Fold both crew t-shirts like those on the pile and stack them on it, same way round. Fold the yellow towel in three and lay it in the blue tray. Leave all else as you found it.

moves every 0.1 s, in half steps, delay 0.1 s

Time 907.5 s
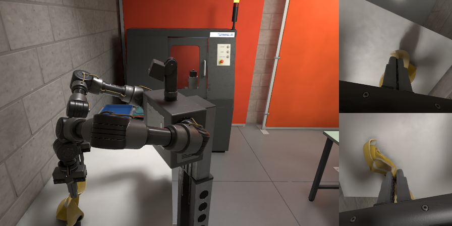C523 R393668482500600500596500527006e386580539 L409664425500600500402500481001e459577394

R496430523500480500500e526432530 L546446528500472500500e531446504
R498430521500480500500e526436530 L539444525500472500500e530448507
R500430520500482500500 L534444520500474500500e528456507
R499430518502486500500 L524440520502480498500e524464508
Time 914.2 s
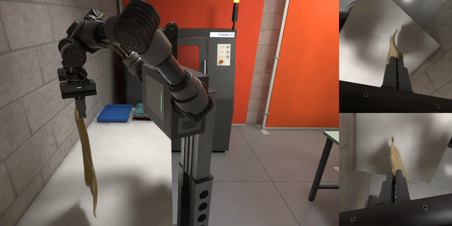C523 R396585493500600501590499543004e407507555 L423585436500600500410500456001e480507406

hold
hold
B500500499
B499500492
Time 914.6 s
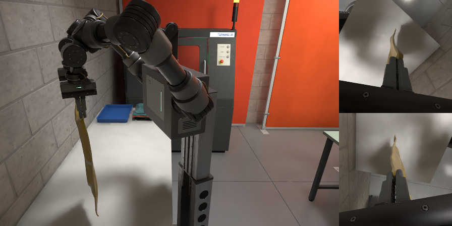C523 R396585493500600501590500543004e407507555 L424585437500600500410500456001e480507406

B498500478
B496500461
L500498508 B495500447
R500498510 L498498511 B494500437
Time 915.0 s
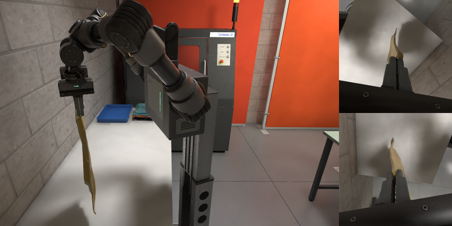C523 R395585504500600501594499534004e413507566 L418585445500600501406500465001e471507411

B493500429
B493500427
B493500427
B493500431
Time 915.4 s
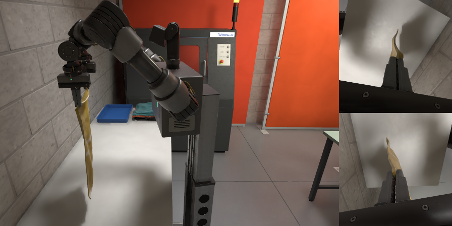C523 R398585528500600500599499517004e424507582 L409585466500600500402500483001e457507420

B494500440
B496500453
R500500498 B497500467
L499500496 B498500484
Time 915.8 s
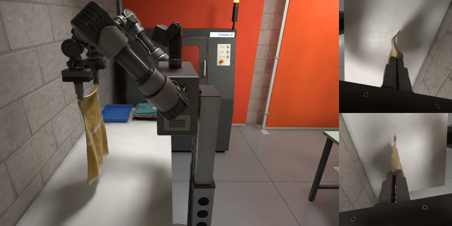C523 R404585547500600500600500501004e440506598 L405585485500600500400500499001e443507432

R497500494500500500500
R499500492 L500500492
hold
hold
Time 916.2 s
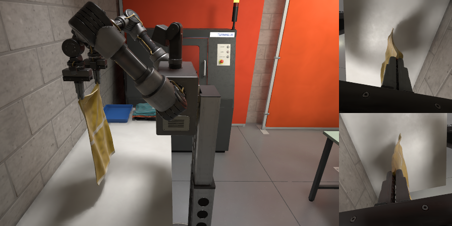C523 R404585549500600500600500500004e442507600 L404585486500600500400500500001e442507434

hold
R501498504
hold
L500500498
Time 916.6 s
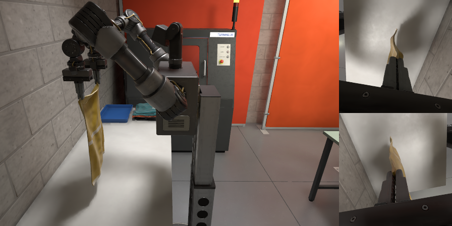C523 R404585549500600500600500500004e442507600 L404585486500600500400500500001e442507434

hold
hold
hold
hold
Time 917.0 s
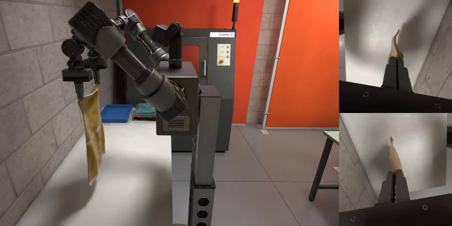C523 R404585548500600500600500500004e442507600 L404585486500600500400500500001e442507434

hold
hold
hold
hold
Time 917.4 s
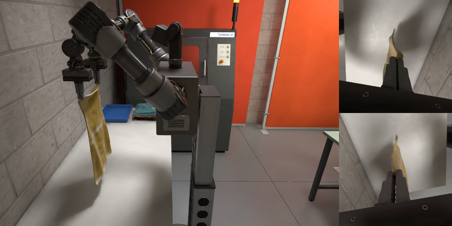C523 R404585549500600500600500500004e442507600 L404585486500600500400500500001e442507434

hold
hold
hold
hold
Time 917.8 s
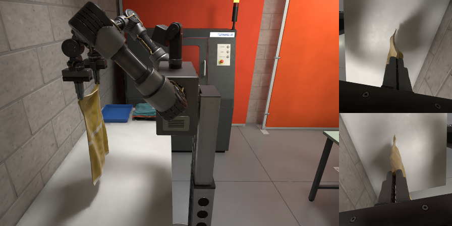C523 R404585548500600500600500500004e442507600 L404585486500600500400500500001e442507434

hold
hold
hold
hold
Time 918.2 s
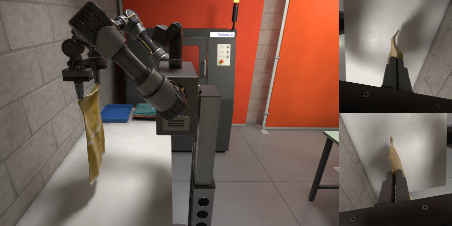C523 R404585549500600500600500500004e442507600 L404585486500600500400500500001e442507434

hold
hold
hold
hold
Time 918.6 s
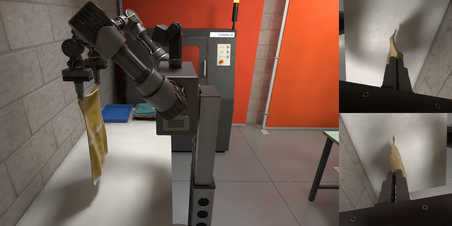C523 R404585549500600500600500500004e442507600 L404585486500600500400500500001e442507434

hold
hold
hold
hold
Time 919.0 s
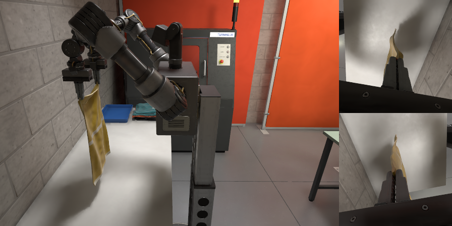C523 R404585549500600500600500500004e442507600 L404585486500600500400500500001e442507434

hold
hold
hold
hold
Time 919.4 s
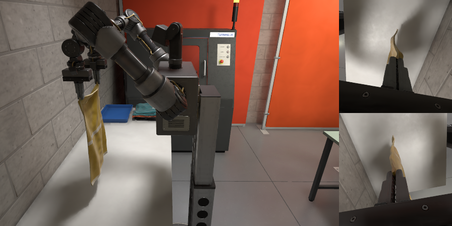C523 R404585549500600500600500500004e442507600 L404585486500600500400500500001e442507434

hold
hold
hold
hold
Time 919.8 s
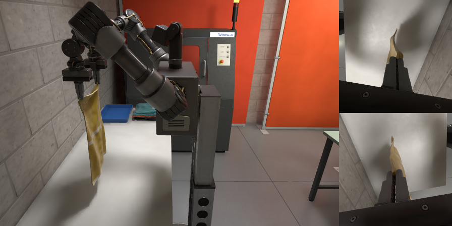C523 R404585549500600500600500500004e442507600 L404585486500600500400500500001e442507434

hold
hold
hold
hold
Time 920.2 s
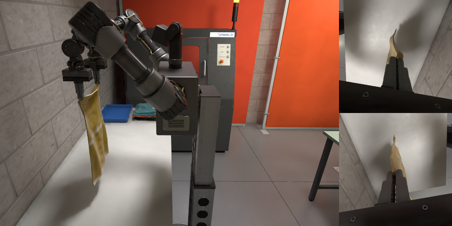C523 R404585549500600500600500500004e442507600 L404585486500600500400500500001e442507434

hold
hold
hold
hold
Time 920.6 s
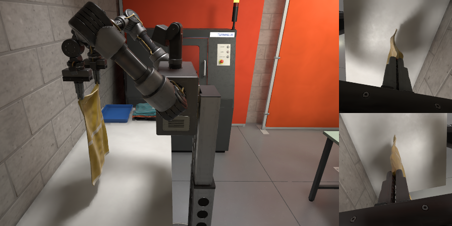C523 R404585549500600500600500500004e442507600 L404585486500600500400500500001e442507434

hold
hold
hold
hold
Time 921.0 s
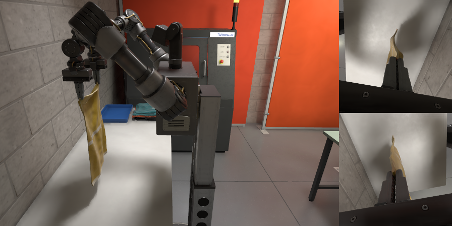C523 R404585549500600500600500500004e442507600 L404585486500600500400500500001e442507434

hold
hold
hold
hold
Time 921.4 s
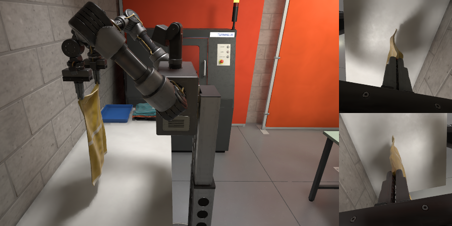C523 R404585549500600500600500500004e442507600 L404585486500600500400500500001e442507434

hold
hold
R512504500500500498500 L512500500500500498500
R524508500499500496500 L524500500499500496500
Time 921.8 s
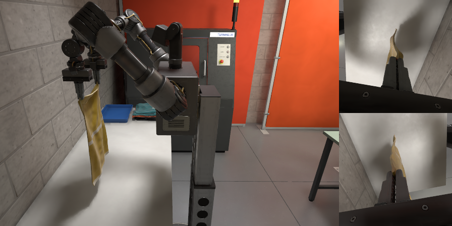C523 R404585549500600500600500500004e442507600 L404585486500600500400500500001e442507434

R541514500500500492500 L540500499500500492500
R553516500500500490500 L551502499500500490500
R561520501500500488500 L561504499500500488500
R565524500499500486500 L565506500499500486500
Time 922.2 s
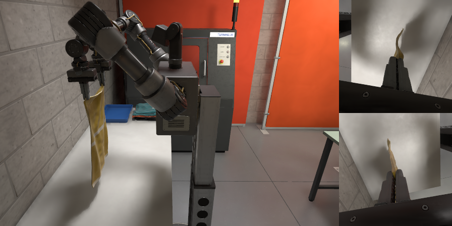C523 R412588548505600500600495500004e442508602 L412585486505600500400505500001e442507432

R567526502499502484500 L565508500499500486500
R567526502501502484500e493514520 L565508500499500486500e503504481
R565526500499500486500e493514518 L565510500501502486500e502506479
R565526500499500486500e491514516 L565510498501500486500
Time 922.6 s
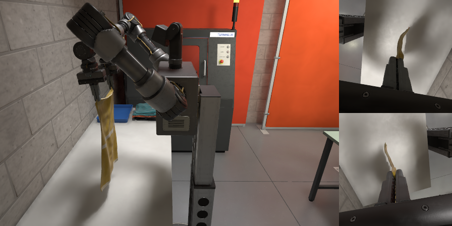C523 R424593549514599500599486499004e440510607 L424587486514599500401514500001e443508428

R567528498499500486500 L565512498501500484500
R565528500501500484500 L563514498499500484500
R563530500501500484500 L563518500499500486500
R561530501499500484500 L561522501499500486500
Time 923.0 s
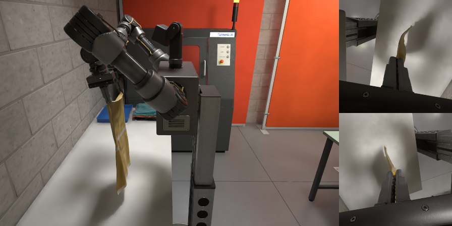C523 R437598548523597500597477500004e438514610 L437589485523597500403523500001e442510424

R563532500499500486500 L563526500501500486500
R563532500499500486500 L563530500501500484500
R563532500499500484500e481526506 L563534500501500486500e480528490
R561532499499500484500 L561536501499500486500e478528494
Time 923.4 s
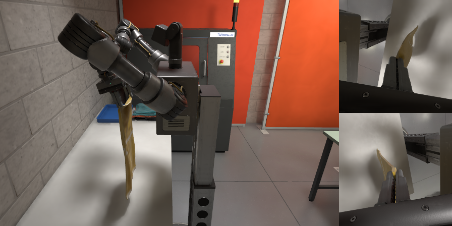C523 R449604548531595500595469500004e434519611 L448595486532595500405532500001e438515421

R559532499499500486500 L559536501499500486500e477530496
R553530500500500488500 L555536500499500486500e475532499
R543524502500500488500 L543530500502500487500e477526498
R533518500 L531524500e482520499
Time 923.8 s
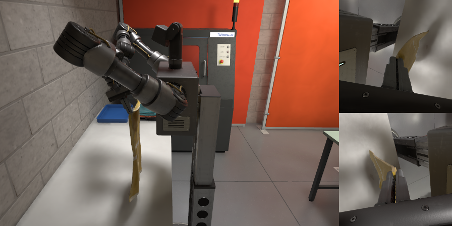C523 R459610548539592500592461500004e431524611 L459602485540592499408540500001e434520420

R518510501501500494500 L518514501501500496500
hold
hold
hold
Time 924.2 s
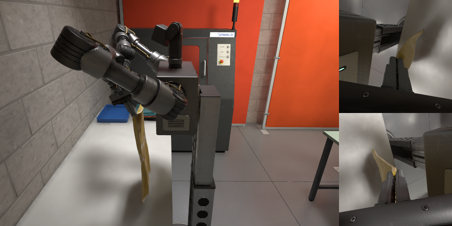C523 R463612548542591500591458500004e428526611 L462604485542591500409542500001e431523421

L500498500
hold
hold
hold
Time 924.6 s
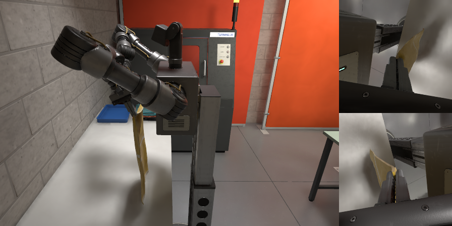C523 R463612549542591500591458500004e428526611 L462604486542591500409542500001e431523420

hold
hold
L498500500
hold
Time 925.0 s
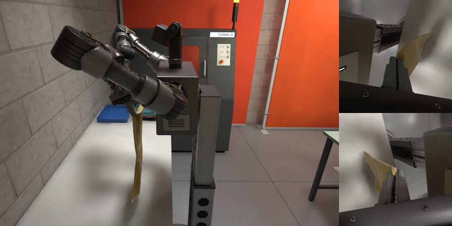C523 R463612548542591500591458500004e428526611 L462604486542591500409542500001e431523420

hold
hold
hold
hold
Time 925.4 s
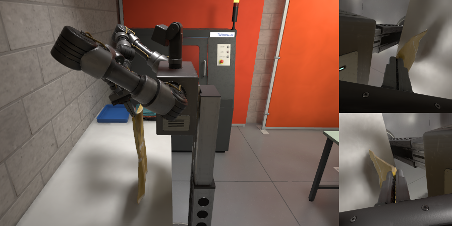C523 R463612548542591500591458500004e428526611 L462604485542591500409542500001e431523420

hold
hold
hold
hold
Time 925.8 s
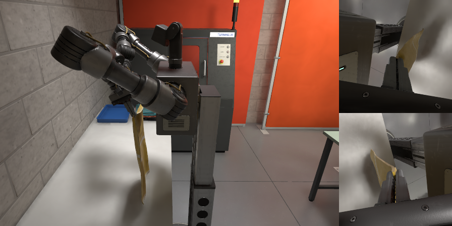C523 R463612548542591500591458500004e428526611 L462604486542591500409542500001e431523420

hold
hold
hold
hold
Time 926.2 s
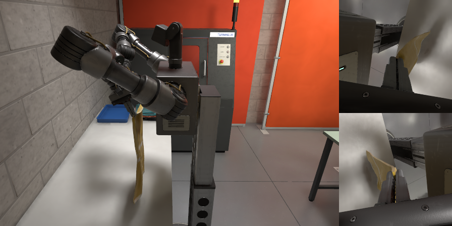C523 R463612548542591500591458500004e428526611 L462604486542591500409542500001e431523420

hold
hold
hold
hold
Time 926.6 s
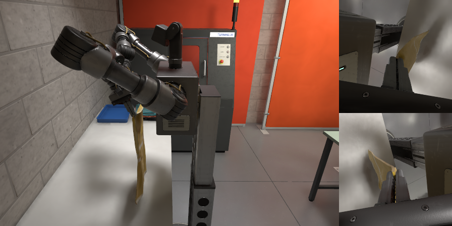C523 R463612548542591500591458500004e428526611 L462604486542591500409542500001e431523420

hold
hold
hold
hold
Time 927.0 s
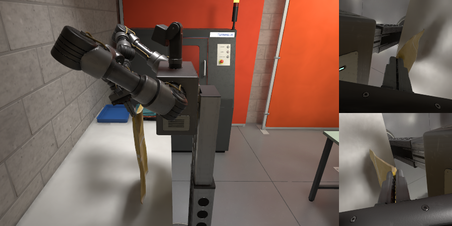C523 R463612548542591500591458500004e428526611 L462604486542591500409542500001e431523420

hold
hold
hold
hold
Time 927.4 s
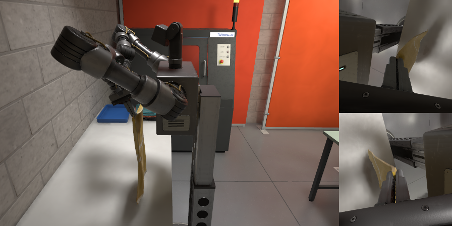C523 R463612548542591500591458500004e428526611 L462604486542591500409542500001e431523420

hold
hold
hold
hold
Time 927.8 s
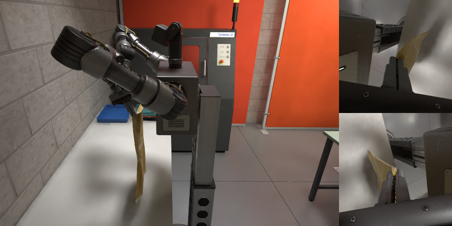C523 R463612548542591500591458500004e428526611 L462604486542591500409542500001e431523420

hold
hold
hold
hold
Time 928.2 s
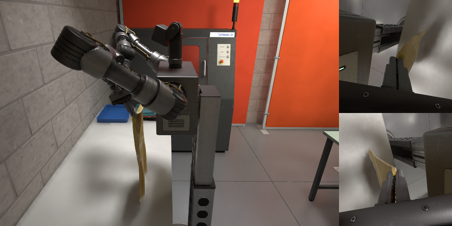C523 R463612548542591500591458500004e428526611 L462604486542591500409542500001e431523420

hold
hold
hold
hold
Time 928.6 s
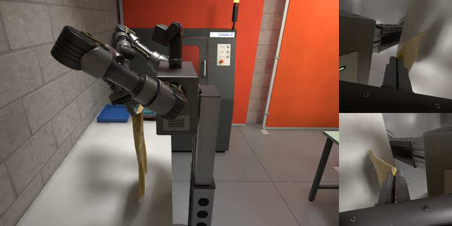C523 R463612548542591500591458500004e428526611 L462604486542591500409542500001e431523420

hold
hold
hold
hold
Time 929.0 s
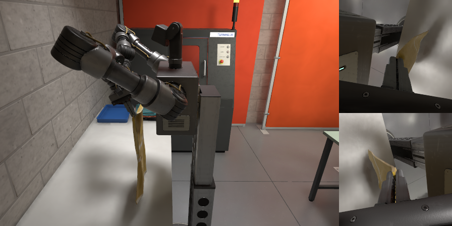C523 R463612548542591500591458500004e428526611 L462604486542591500409542500001e431523420

hold
hold
hold
hold
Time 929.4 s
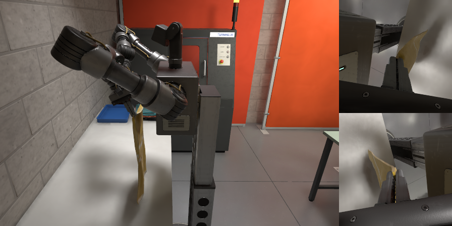C523 R463612548542591500591458500004e428526611 L462604486542591500409542500001e431523420

hold
hold
hold
R496508499 L498512498
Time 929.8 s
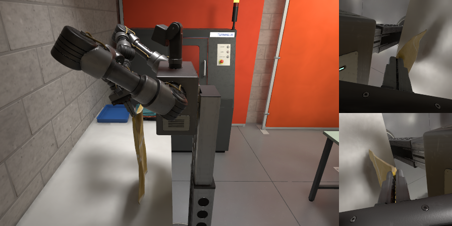C523 R463612548542591500591458500004e428526611 L462604486542591500409542500001e431523420

R490518500 L492524500
R482528499 L482536499500502498500
R471534499 L471542499
R459538500 L459544500
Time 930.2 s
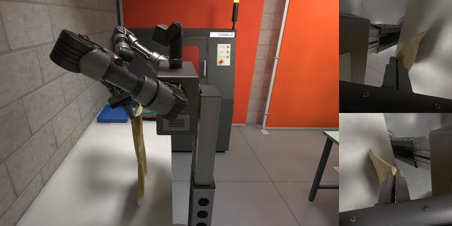C523 R460616548542591500591458500004e427528610 L460609485542591500409542501001e429525421

R449540499498500502500 L451542499500500502500
R443538500 L443538500
R443538500499502504500 L443538500499500504500e484518513
R445540500501502504500 L443540500499500506500e487516517
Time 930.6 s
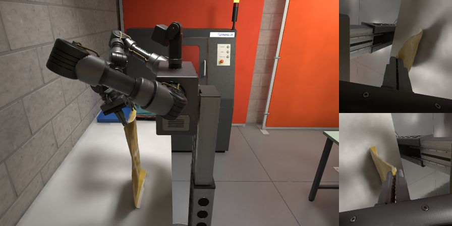C523 R451623548542591499591458500004e423534609 L450617485542591500409542501001e425531423

R445544500501500506500 L447542500499500506500e485518515
R447546500501500506500 L449544499501500506500e484522513
R449546499499500506500 L449546499501500506500
R451548499499500506500 L449550499499500506500
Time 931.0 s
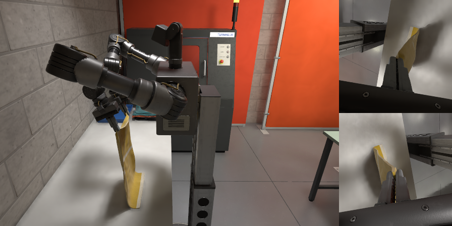C523 R440632548539592500592461499004e420539606 L440625486539592500408539501001e422535426

R451548501499500506500 L451550499499500506500
R451548501501500508500 L451548501500500508500
R451550501501500508500e486524482 L451548501500500508500
R451548499500500508500e488522482 L451548501500500508500
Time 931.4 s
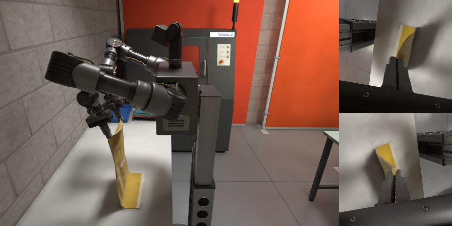C523 R431641549535594500594465500004e417545604 L431634486535594500406535501001e418540429

R451548499500500508500 L451548499500500510500
R449548499500500510500 L451550499500500510500
R449550501500500510500 L451550501500500510500
R449550501500500512500 L451550501500500510500
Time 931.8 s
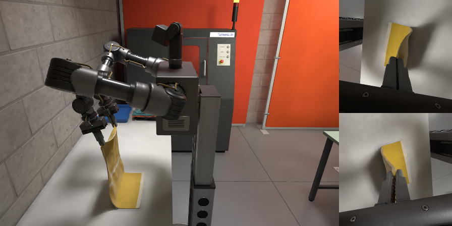C523 R421650548530595500595470500004e414550601 L421644486530595499405530501001e415546432

R451548501500500512500 L451548501500500510500
R455546498500500510500 L453546499500500510500
R457542498500500508500 L457542500502500510500e492520512
R465536500500502508500 L465534498501500508500
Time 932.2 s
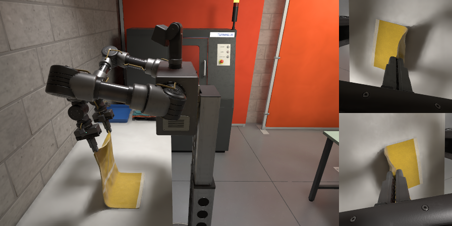C523 R412660549525597500597475500004e412556598 L412653486524597500403524501001e413552435

R474526501 L476526500
R486514501 L488514500499500504500
R494504501501500504500 L496506501
hold
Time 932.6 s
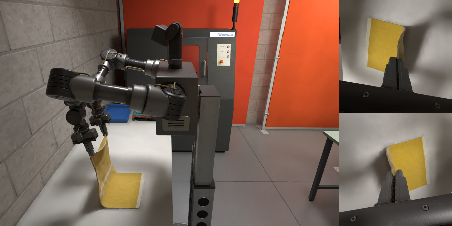C523 R408664549522598499598478499004e411560597 L408658486521598500402521501001e412555437

hold
hold
hold
R500500500
